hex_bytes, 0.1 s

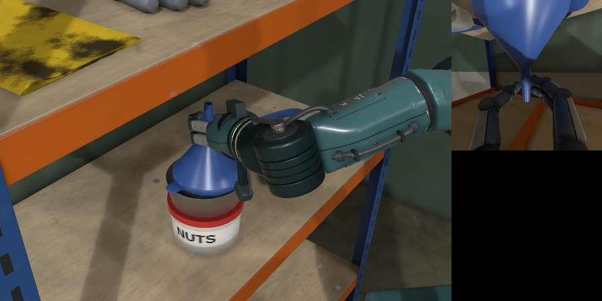R -20 390 646, -40 32 86, -91 -1 -42, 13, tips 0 -16 122, 10 12 123, -10 12 123. Camera 620, 0 56 83, 100 -1 0

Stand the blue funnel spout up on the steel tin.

803803804800800800D3F8007EF80280080F801800810801
